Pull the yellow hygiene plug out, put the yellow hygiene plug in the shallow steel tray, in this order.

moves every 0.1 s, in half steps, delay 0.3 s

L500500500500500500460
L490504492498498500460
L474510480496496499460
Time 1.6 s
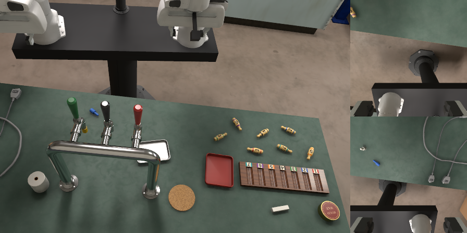C555 R407640397500600500401500490080e374586513 L527651434500600500401500490080e545584552

L452520465486496499500
L433526452474496498500
L422528446466496499500
L420530444462496498500
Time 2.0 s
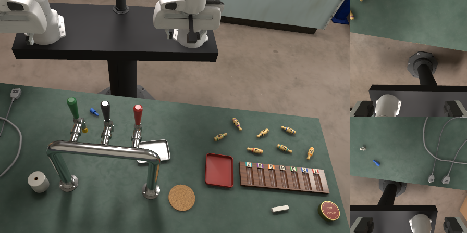C555 R407640397500600500401500490080e374586513 L521653429501600495401500487080e544584549

L420528444460498497500
L416526443460500497478
L416528443462502496500
L418530443462504496500
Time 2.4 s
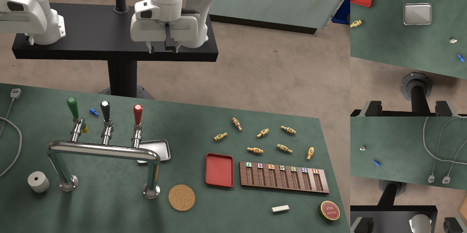C555 R407640397500600500401500490080e374586513 L504659417504595469401499484040e541585542

L416528445462506498500
L417528447462508498500
L420528446462512498500
L422528444464512496500
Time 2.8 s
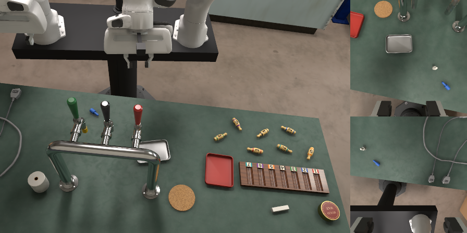C555 R407640397500600500401500490080e374586513 L486665404507583444401499486039e539587527

L425528442464514496500
L425528442464516498500
L435530443466514499500
L443528442469514499500
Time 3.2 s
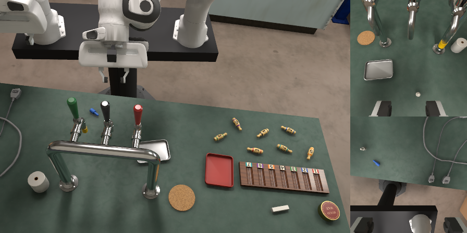C555 R407640397500600500401500490080e374586513 L468671392504565424400499494039e535595510

L458522450478512499500
L478518460488508499500
L491510477
hold
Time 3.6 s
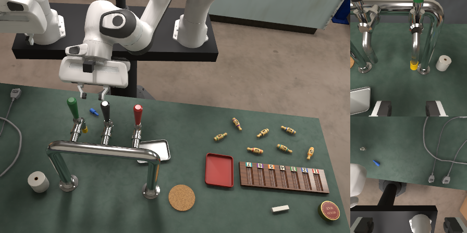C555 R407640397500600500401500490080e374586513 L456678379497547412400500504039e528605497

hold
hold
hold
hold
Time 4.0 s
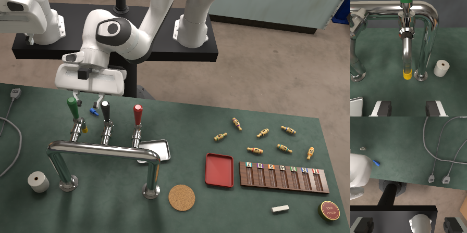C555 R407640397500600500401500490080e374586513 L455679376495545411400500505039e528607495

L500510484
L499518465
L501528451
L499526449
L498526452500502502500
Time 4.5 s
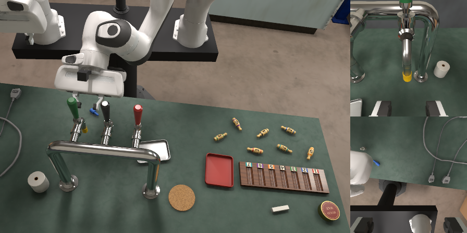C555 R407640397500600500401500490080e374586513 L454681373495546411400500505039e527610492

L499520459
L500514471
R500500500 L498508483
hold
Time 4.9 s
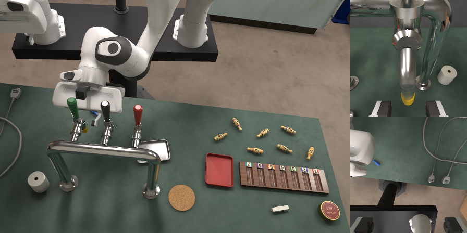C555 R407640397500600500401500490080e374586513 L454686362495546411400500506039e526619484

hold
hold
L500500500
L500502500500500500461
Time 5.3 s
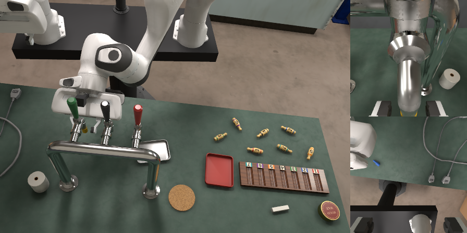C555 R407640397500600500401500490080e374586513 L454687360494546411400500506039e525621483

hold
hold
hold
hold
hold
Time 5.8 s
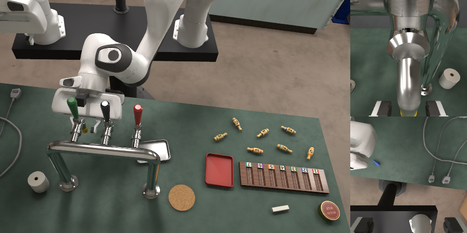C555 R407640397500600500401500490080e374586513 L454688360494546411400500506030e525622483

hold
L500504500
L500510500
L500520500
L500530500
L500540500
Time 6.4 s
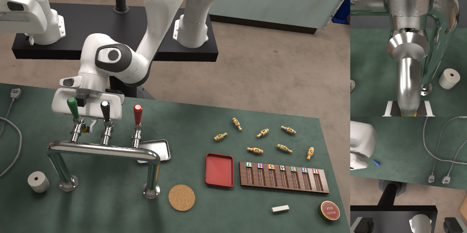C555 R407640397500600500401500490080e374586513 L454688360494545411400499506015e525622483

L500536500
L500520500
hold
hold
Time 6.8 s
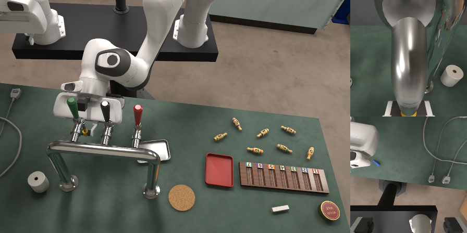C555 R407640397500600500401500490080e374586513 L454695360494546411400500506015e524625481

L512506511
L524514520504498499500
L542516524518496500500
L554518524531494501500
